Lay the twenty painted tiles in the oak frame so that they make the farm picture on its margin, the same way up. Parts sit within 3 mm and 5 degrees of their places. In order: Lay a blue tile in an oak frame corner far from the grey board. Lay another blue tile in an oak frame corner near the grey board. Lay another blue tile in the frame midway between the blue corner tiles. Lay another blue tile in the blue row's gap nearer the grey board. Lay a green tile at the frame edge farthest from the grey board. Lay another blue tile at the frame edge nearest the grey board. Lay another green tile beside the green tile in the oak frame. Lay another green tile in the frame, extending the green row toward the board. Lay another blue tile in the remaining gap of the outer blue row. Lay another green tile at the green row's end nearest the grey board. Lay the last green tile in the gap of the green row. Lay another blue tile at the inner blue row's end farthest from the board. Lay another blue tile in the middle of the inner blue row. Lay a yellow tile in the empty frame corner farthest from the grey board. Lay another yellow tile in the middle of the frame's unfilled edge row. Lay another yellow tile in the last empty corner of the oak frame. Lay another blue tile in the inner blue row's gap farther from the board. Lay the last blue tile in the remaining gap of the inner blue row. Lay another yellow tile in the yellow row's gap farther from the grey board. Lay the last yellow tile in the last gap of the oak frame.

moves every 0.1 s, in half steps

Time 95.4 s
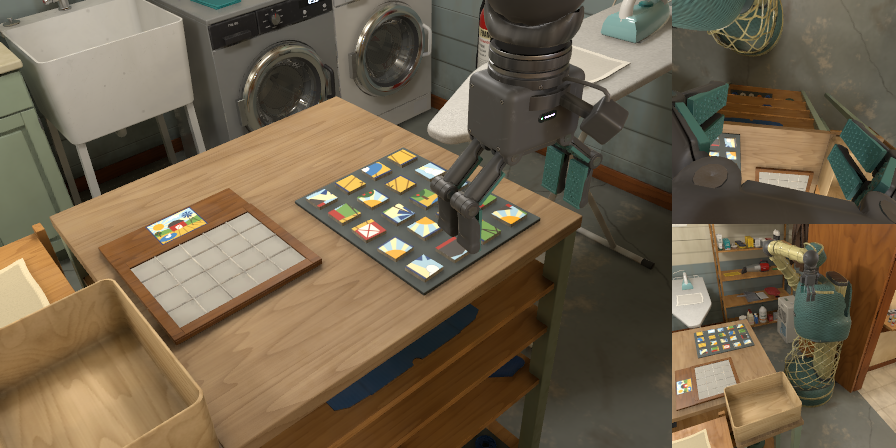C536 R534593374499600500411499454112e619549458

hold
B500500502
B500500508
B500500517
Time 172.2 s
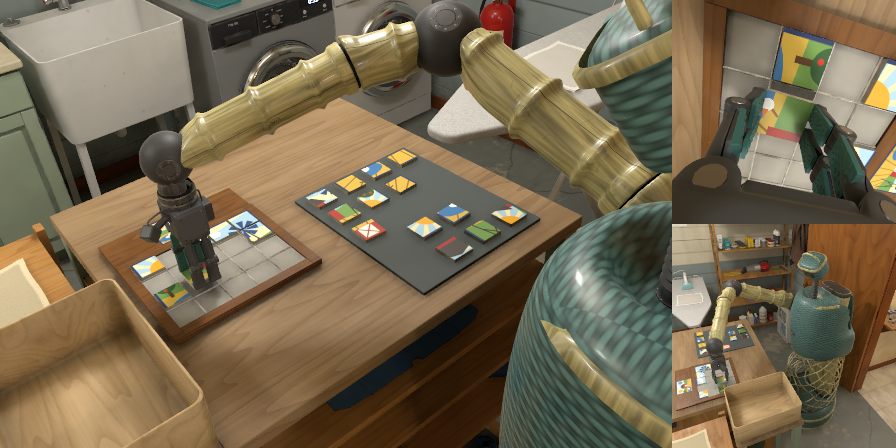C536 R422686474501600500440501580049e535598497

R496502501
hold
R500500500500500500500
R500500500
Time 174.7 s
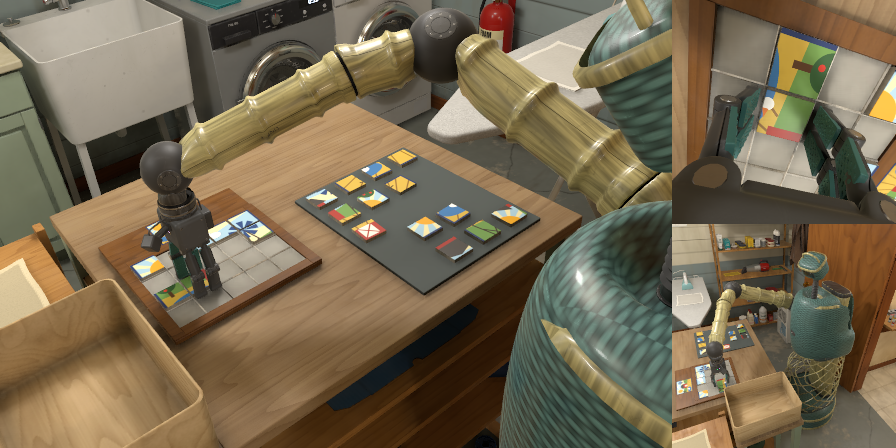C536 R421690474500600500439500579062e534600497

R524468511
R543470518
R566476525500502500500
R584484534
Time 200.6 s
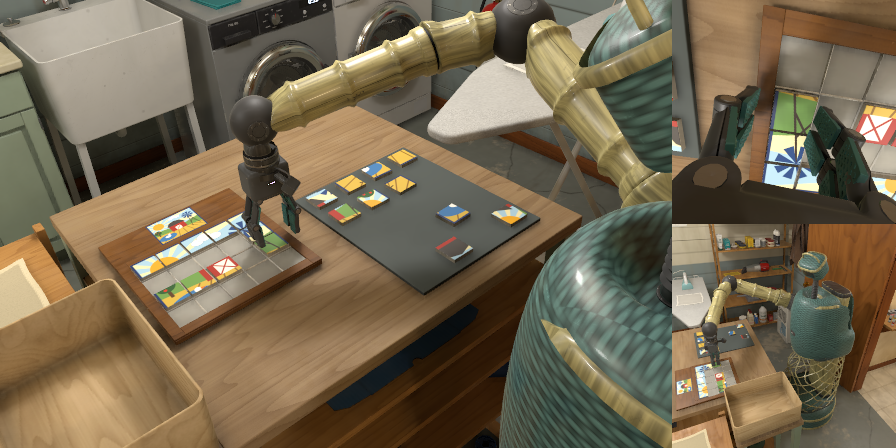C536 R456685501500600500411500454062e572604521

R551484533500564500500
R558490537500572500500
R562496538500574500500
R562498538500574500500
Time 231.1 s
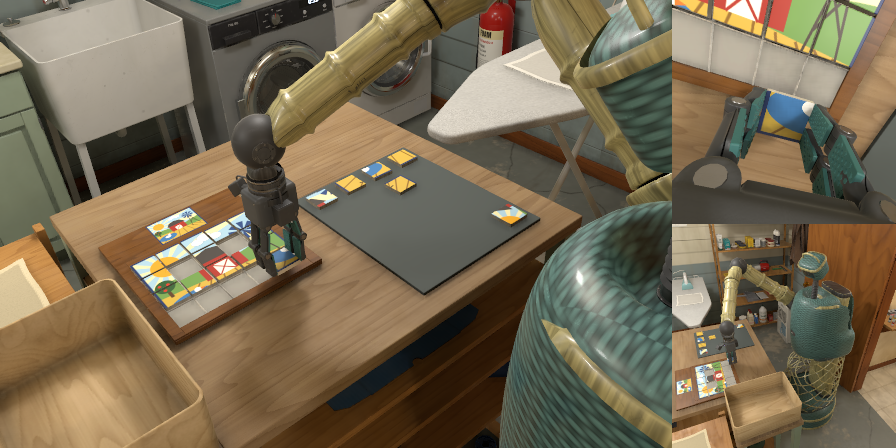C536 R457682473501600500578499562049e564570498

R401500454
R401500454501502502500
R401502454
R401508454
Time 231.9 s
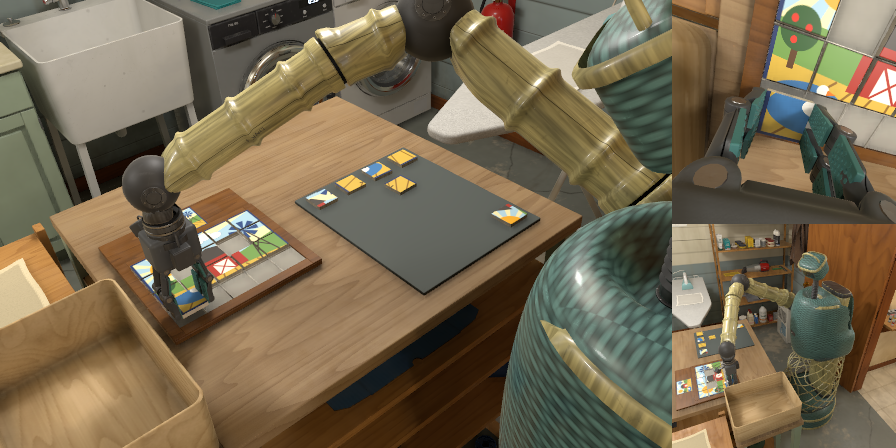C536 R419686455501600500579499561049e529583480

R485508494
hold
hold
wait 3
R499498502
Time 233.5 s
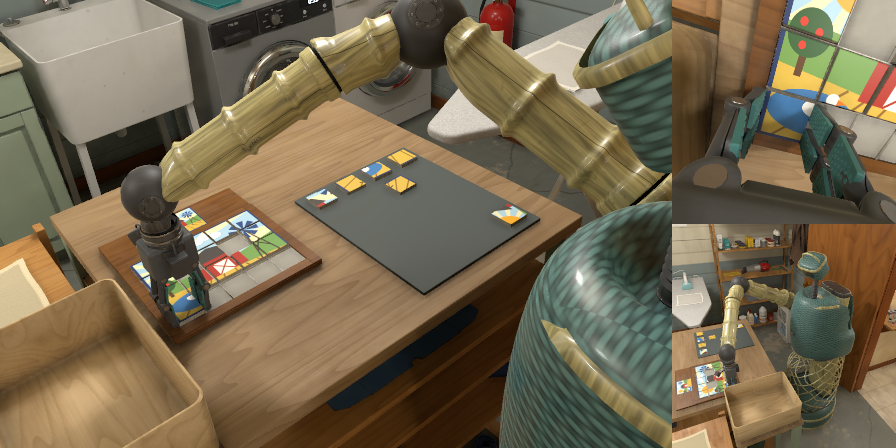C536 R418690455500600500579500561049e526586480

R499504498
hold
hold
R502500501500500500512
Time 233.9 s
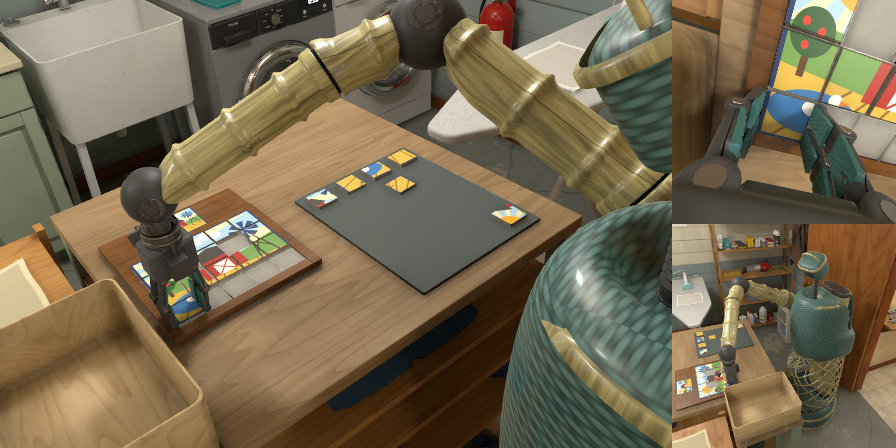C536 R418690455500600500579500561049e526586480

hold
hold
hold
R500498500
R505486504
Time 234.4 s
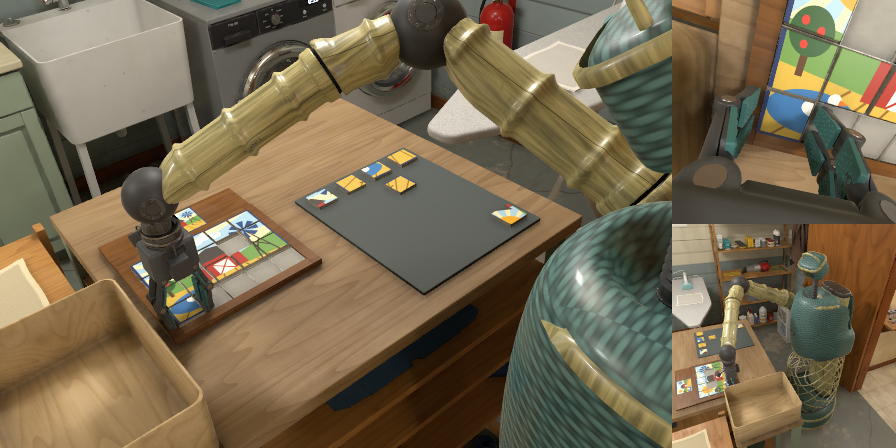C536 R418690455500600500579500561062e526586480

R511472511
R523466527
R538470544
R554480561e555474534
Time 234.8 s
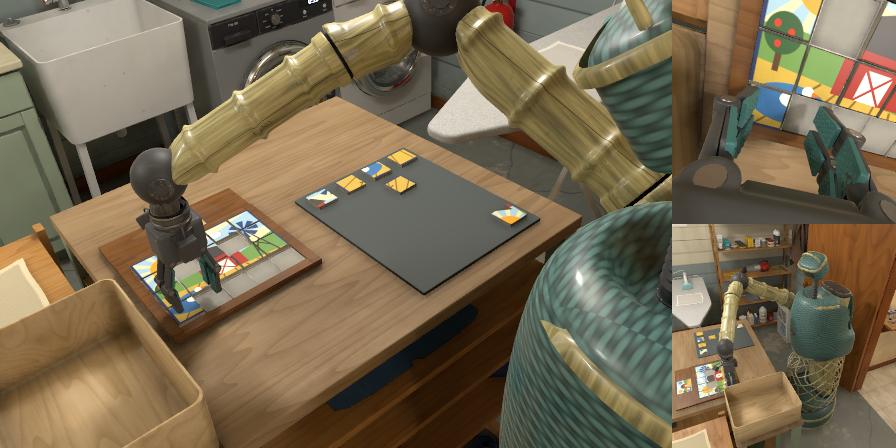C536 R423684461500600500579500561062e533582484

R566488575
R571492580
R571496580
R571500580
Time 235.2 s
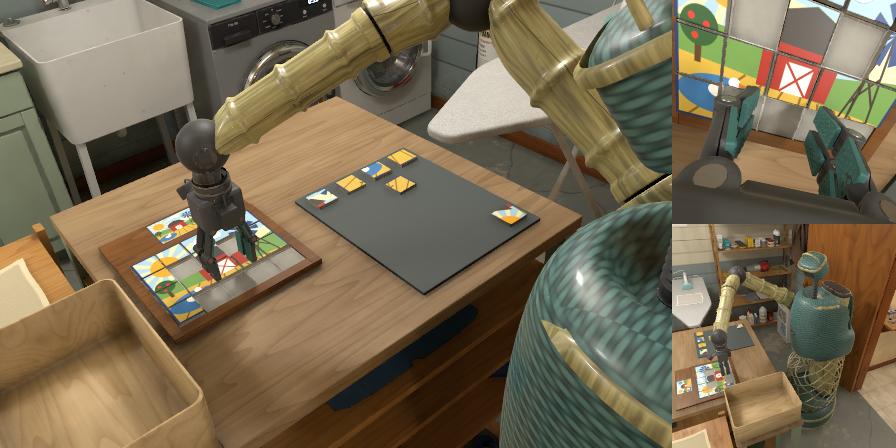C536 R438682478499600500579501561062e548578494

R570500578
R570500578
R571498580
R571498580
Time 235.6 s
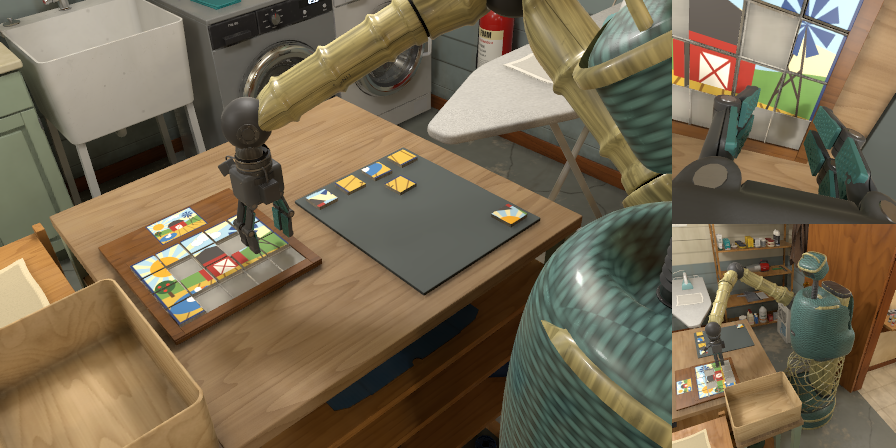C536 R454683495499600500579501561062e565578504

R570500578
R570500578
R570500578e566500525
R570498578
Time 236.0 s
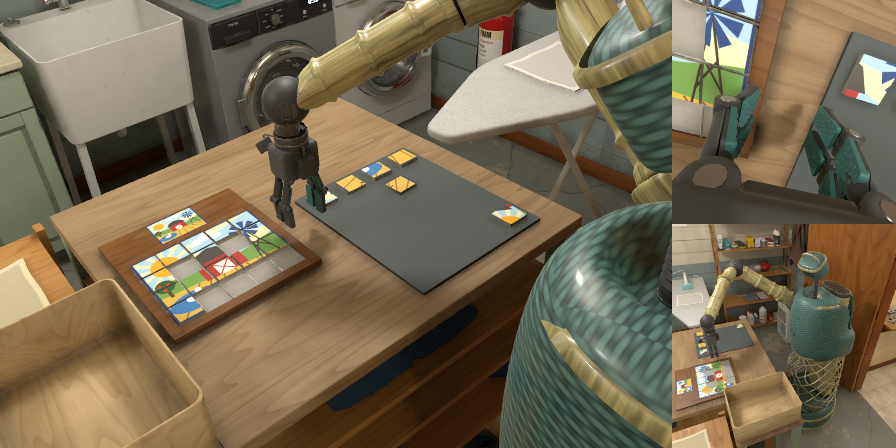C536 R470683513500600500579501561062e581578511

R569498580
R569498580
R570500578
R570500578
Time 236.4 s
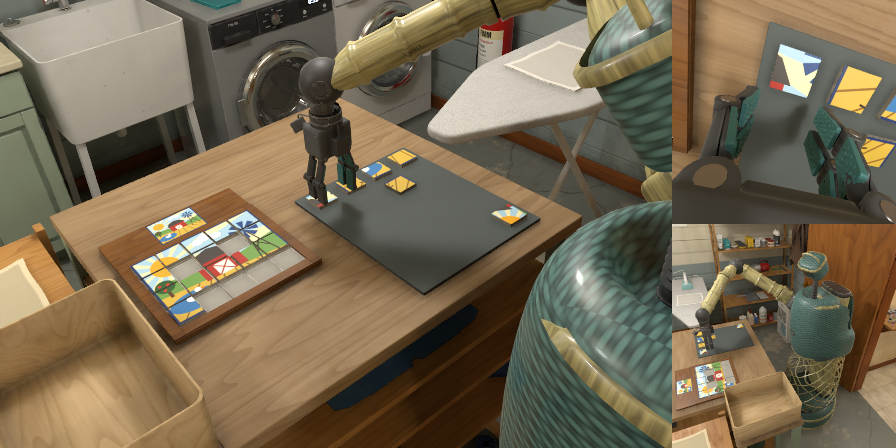C536 R485683530500600500579501561062e596581517

R569500580
R569498580
R570498578
R570498576
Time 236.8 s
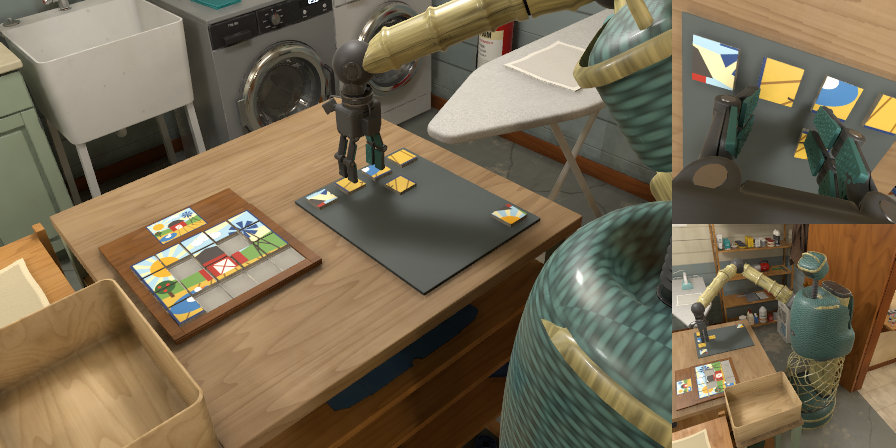C536 R501683548500600499579501561062e611585520

R570500578
R567508579
R568516577
R557520564
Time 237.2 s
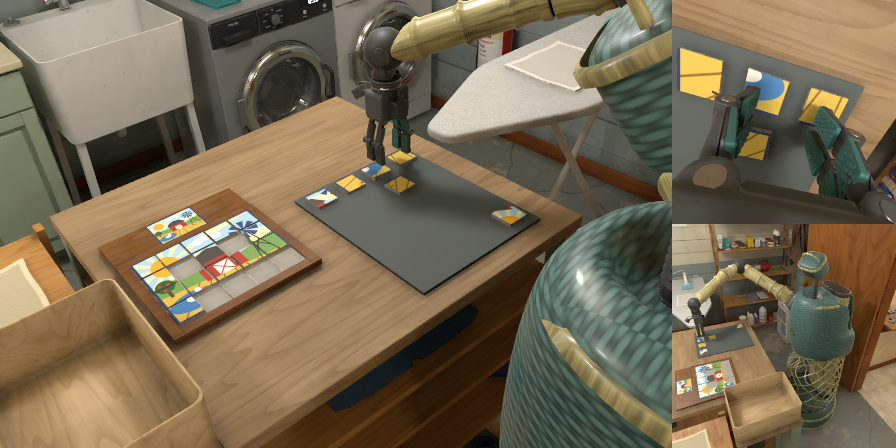C536 R517684565500600499579501561062e623590523

R541520547
R524514525
R509510511
R503504503
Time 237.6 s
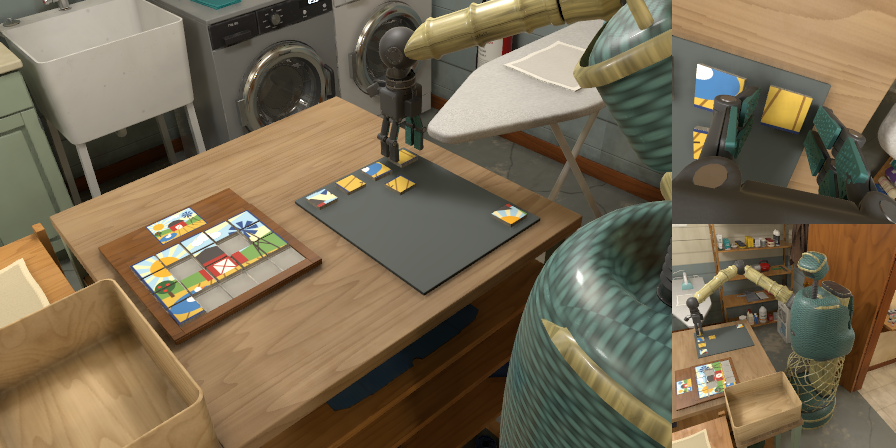C536 R523688573500600500579500561062e626593524

hold
hold
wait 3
R499498498
hold
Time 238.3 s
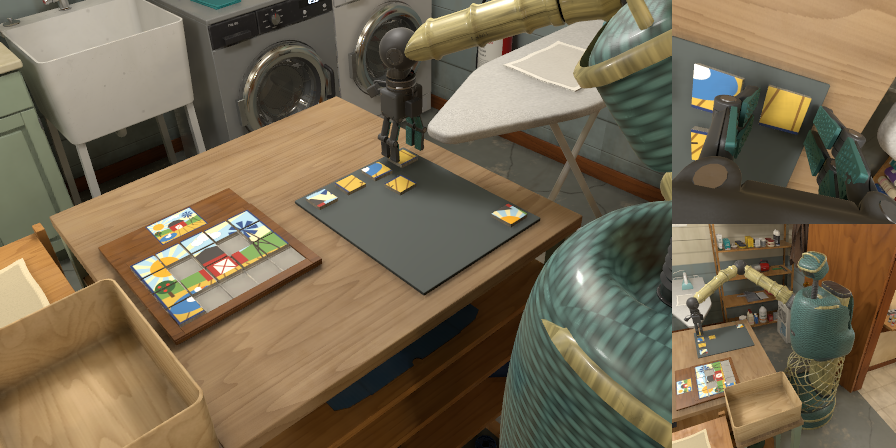C536 R523688572500600500579500561062e626593524

R499500498
R499500498
hold
R498500499
R500508500
R500518500
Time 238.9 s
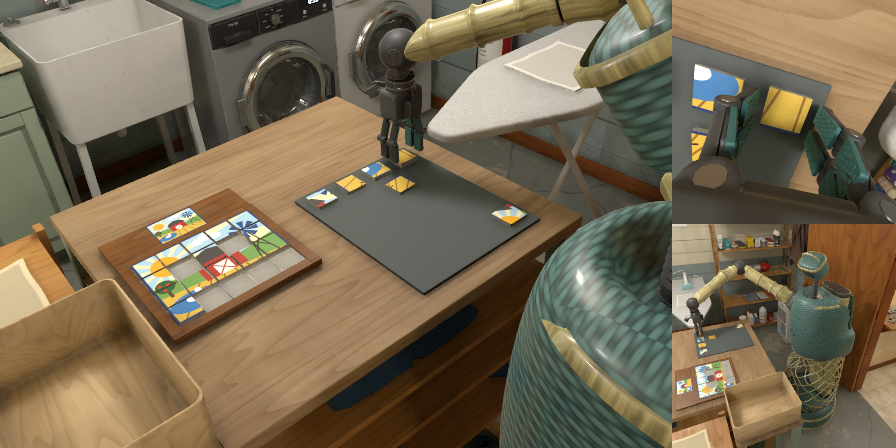C536 R523689572500600500579500561062e626593524

R500518500
R498512499
R499506498
hold
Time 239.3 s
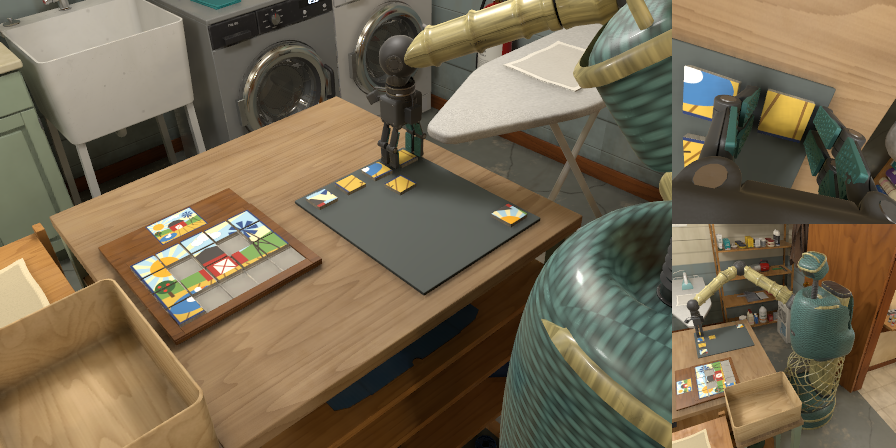C536 R523692572500600500579500561062e625594525

hold
R500498500500500500485
hold
hold
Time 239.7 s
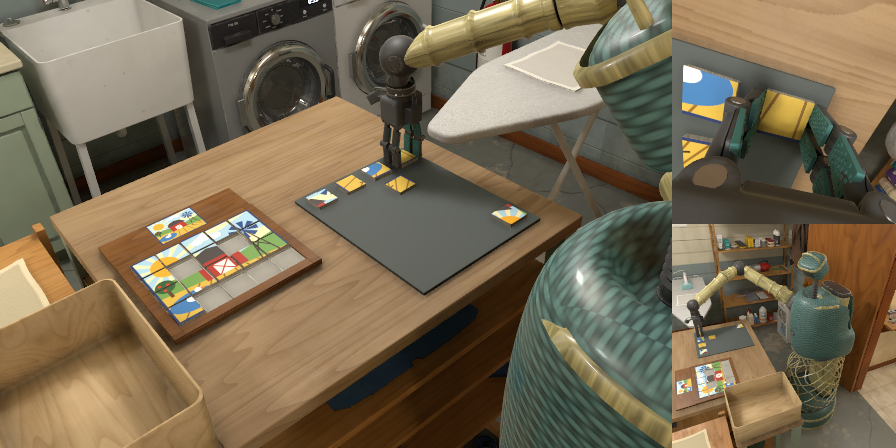C536 R523692572500600500579500561049e626594525

hold
R499496498
R495478495500500500496
R489460487
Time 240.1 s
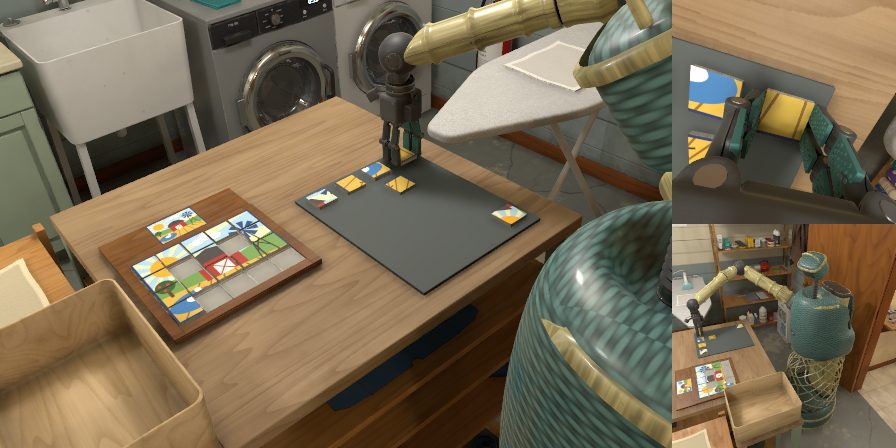C536 R522689572500600500579500561049e626594524

R477456471
R463462452
R447474435
R438482426
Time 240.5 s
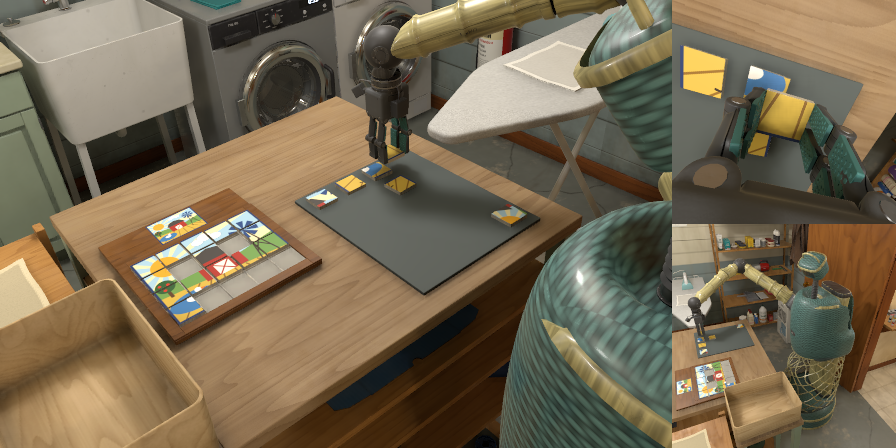C536 R513682560500600500579500561049e622588522

R433492419
R435498420500500500500
R435500420
R433498419
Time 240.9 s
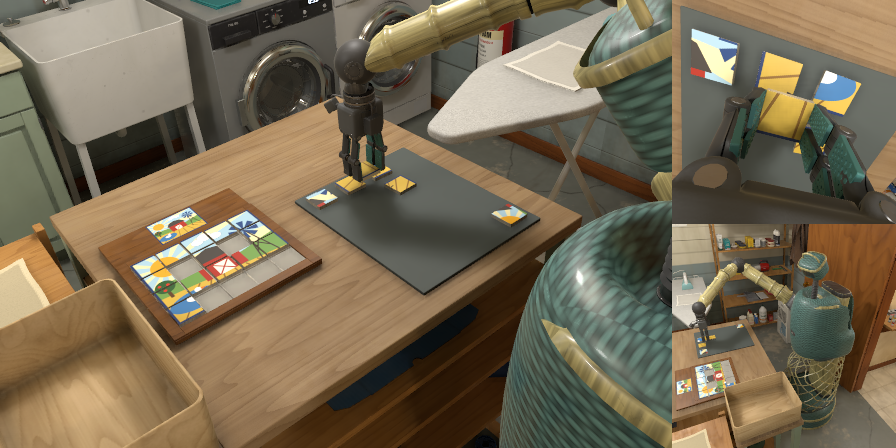C536 R499681543500600500579500561049e610583519

R433500419
R435500420
R435500420
R433498419
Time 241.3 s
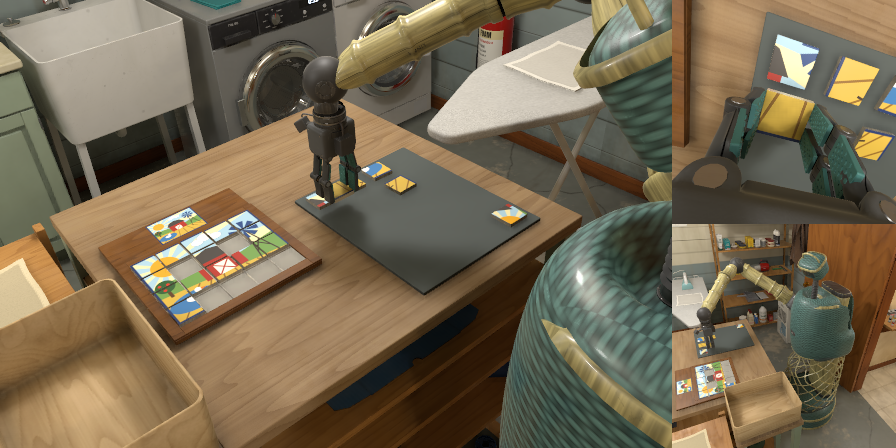C536 R484682525500600500579500561049e596579516

R435498420
R435500420
R435500421
R433500421
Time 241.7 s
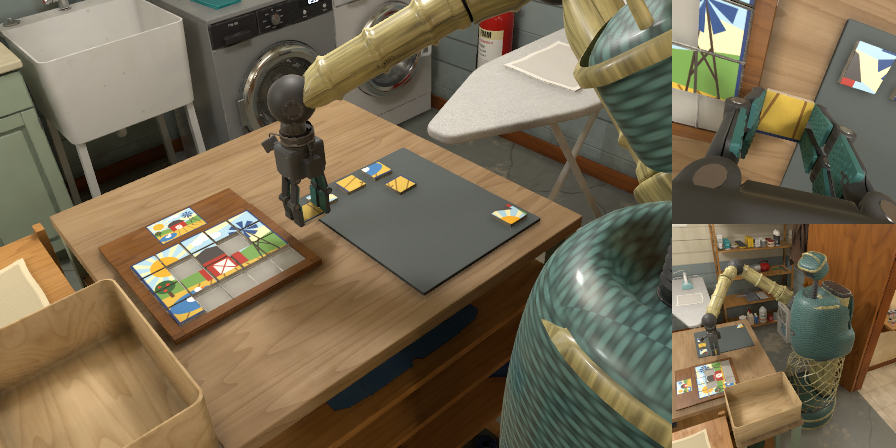C536 R469681507500600500580500561049e581577510

R435500420
R435500420
R433498419
R433500419e428494459
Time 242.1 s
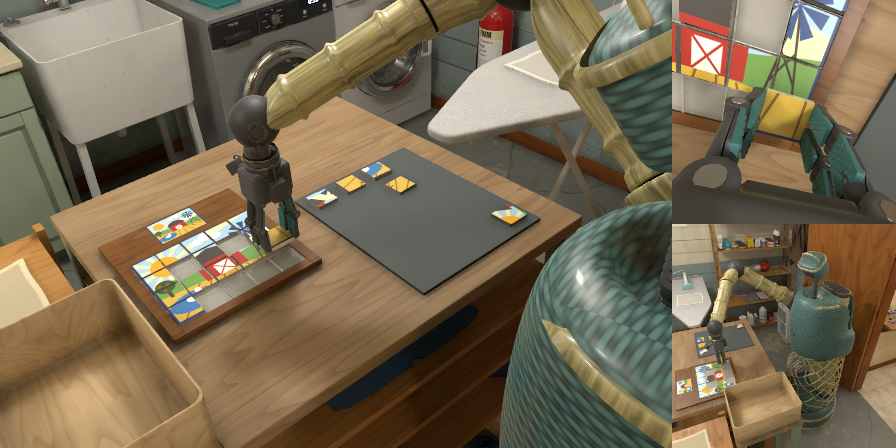C536 R455682490500600500580500561049e565576503

R435508420
R437516422
R447520435
R462520452
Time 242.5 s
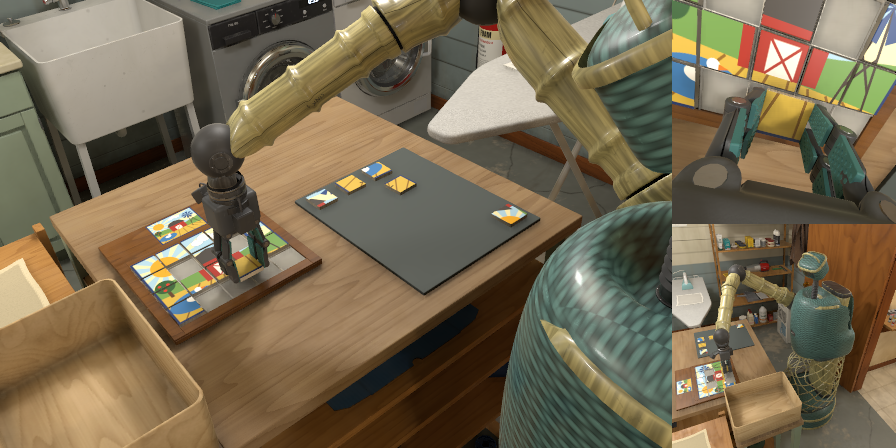C536 R442685474501600500579499561049e550577495

R477512471
R489506487
hold
R500502500
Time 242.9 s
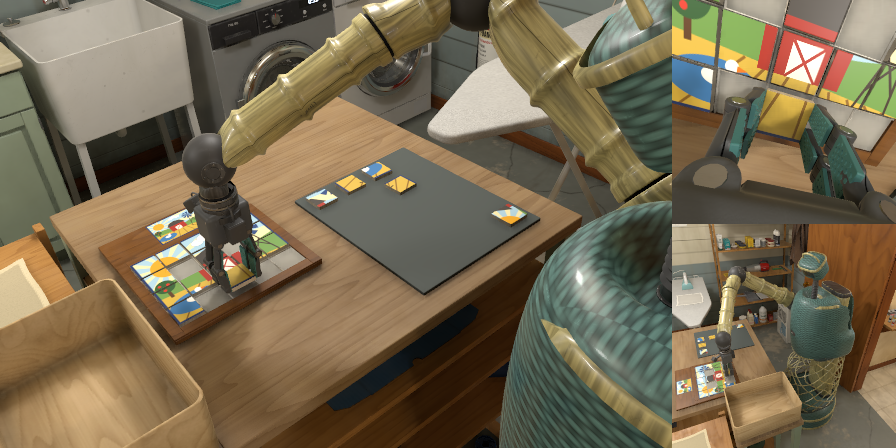C536 R439687471500600500579500561049e546578493

hold
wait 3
R502500501
hold
hold
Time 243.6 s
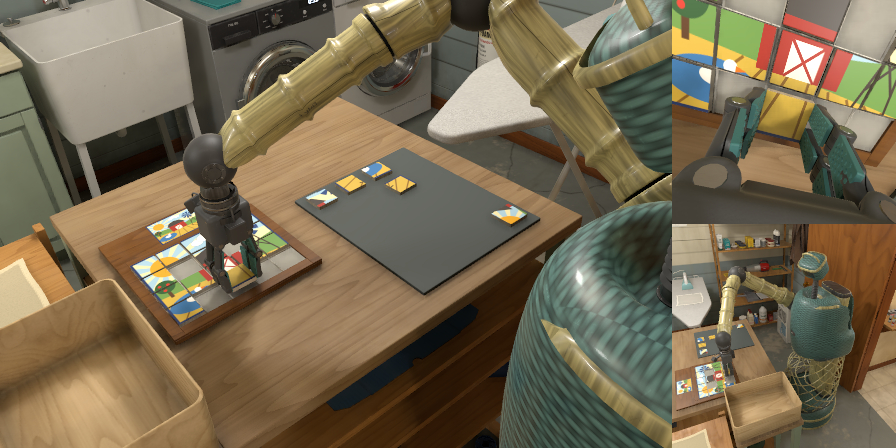C536 R440687471500600500579500561049e546578493

R500498500
hold
hold
R500506500
R498512499
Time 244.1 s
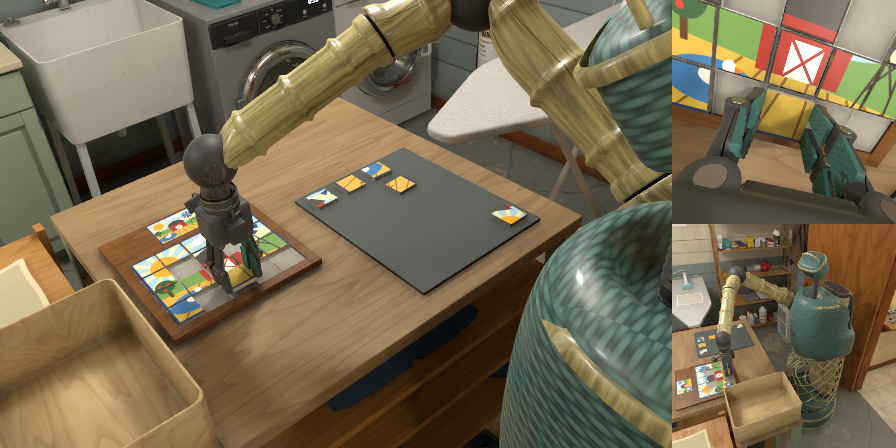C536 R440688472500600500579500561049e546578493

R498514499
R500512500
R501510498
R501506498
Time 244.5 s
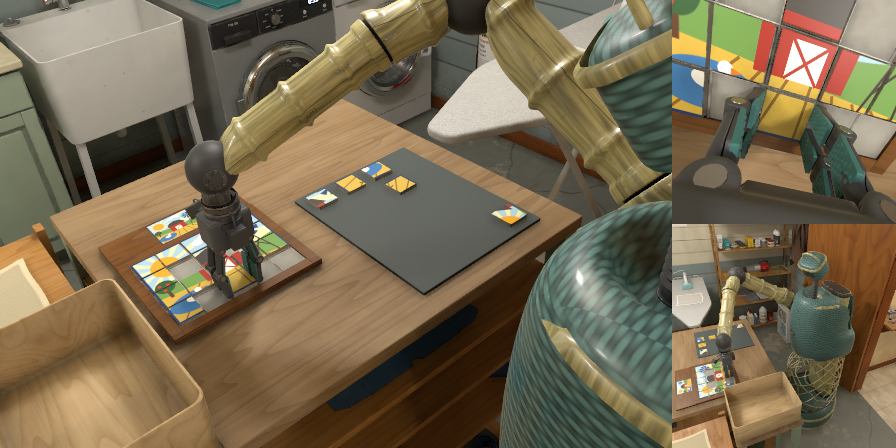C536 R440690471500600500579500561049e545580493

hold
R500500500
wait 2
R500500500500500500512
hold
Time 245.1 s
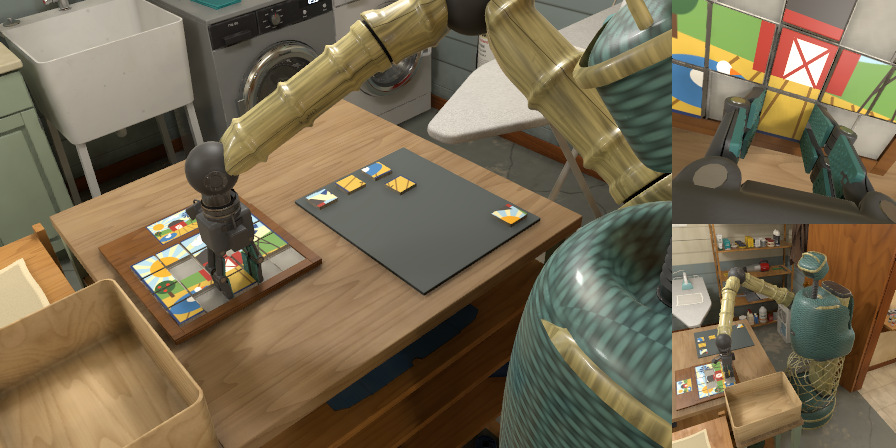C536 R440691471500600500579500561056e545580493

hold
hold
R504490501500498500500
R507476506500494500500
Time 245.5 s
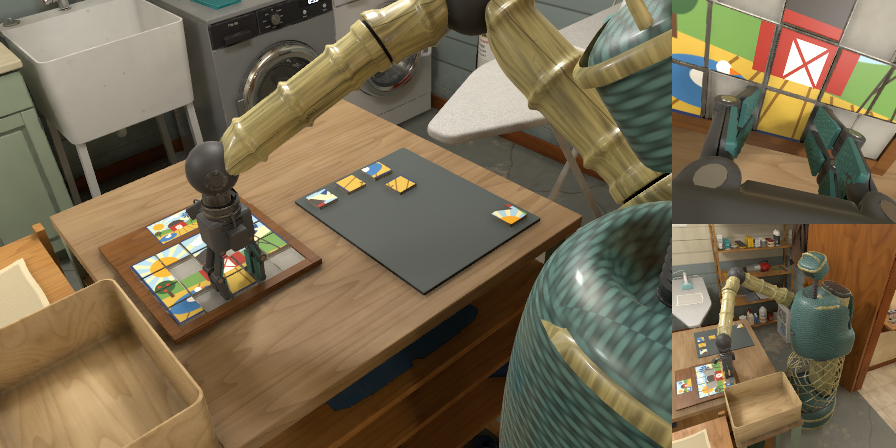C536 R440690472500600500579500561062e546580494

R518468516500488500500
R535470531500478500500
R551478548500468500500
R566484562500460500500
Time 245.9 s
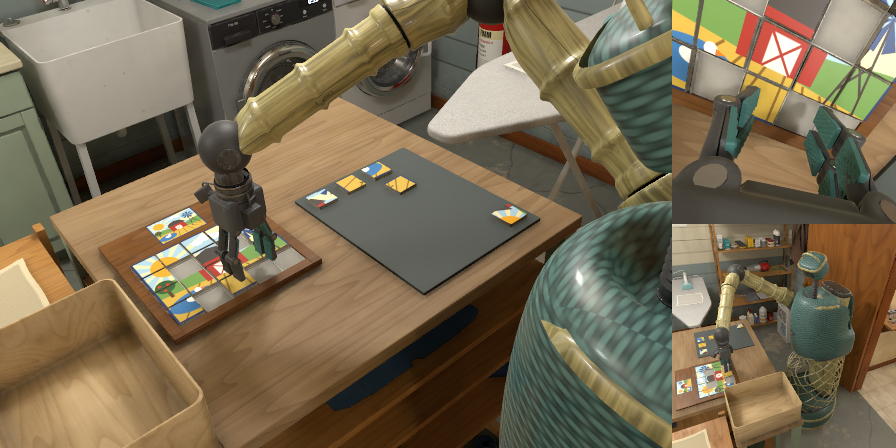C536 R447684478500600500568500573062e555578499

R574490569500458500500
R578496572501458498500
R576500571501456498500e583514544
R576500571498456499500e586516543
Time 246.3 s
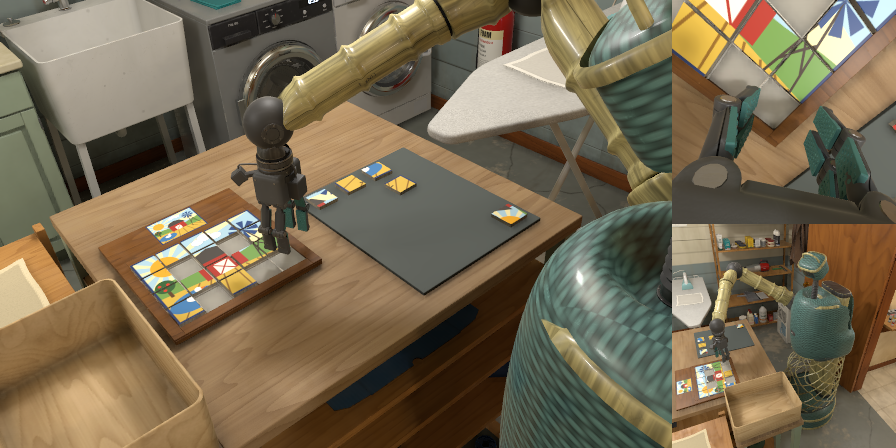C536 R464683494500600500540500591062e574581510

R578498572501456498500e588520541
R578498572501458498500e587522537
R576500571501456498500
R574500570501456498500
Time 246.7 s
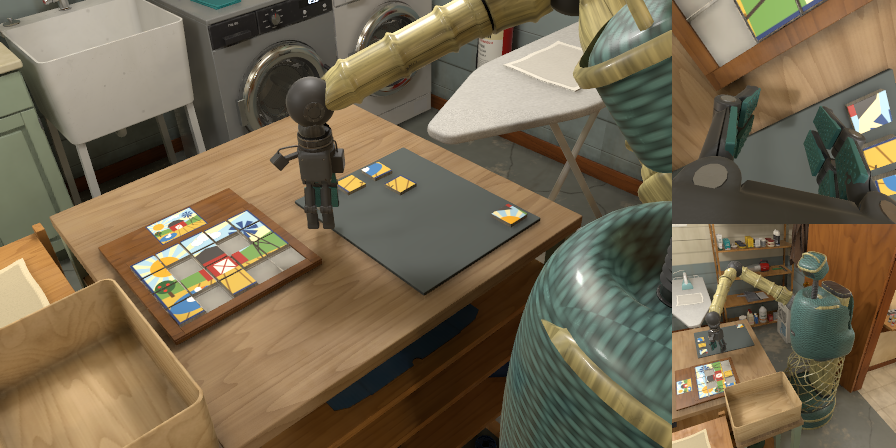C536 R481682510500600500508500600062e594586519

R574500569500458500500
R576500571500458500500
R578500572501456498500
R576500571501456498500
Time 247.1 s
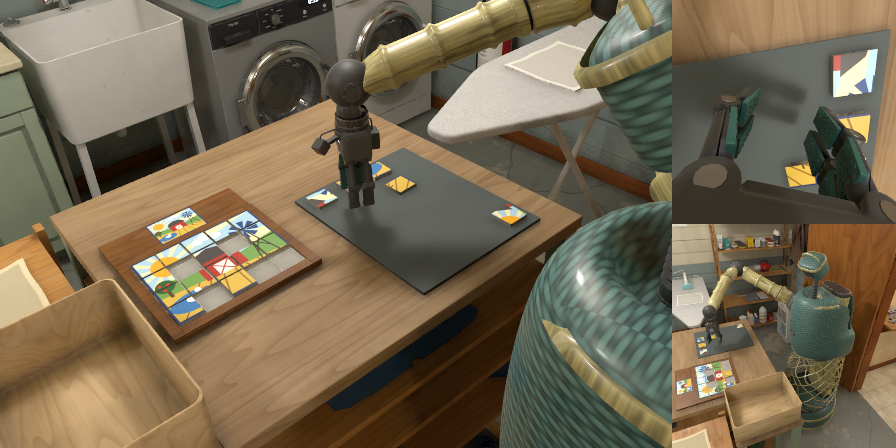C536 R498683526499600500475500597062e613592524

R576504571501456498500
R574512569501458498500
R568518563500462500500
R552522550500468500500
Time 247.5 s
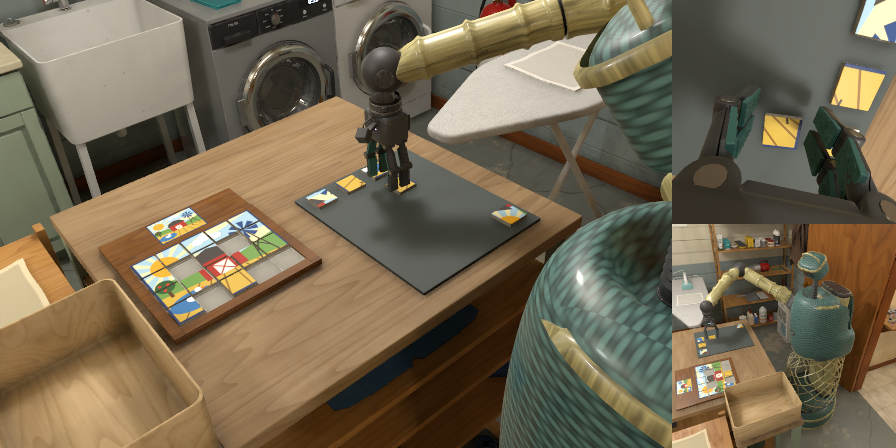C536 R514685541499600500445500584062e630600526

R535518533501478498500
R518512517501488498500
R507504506
hold
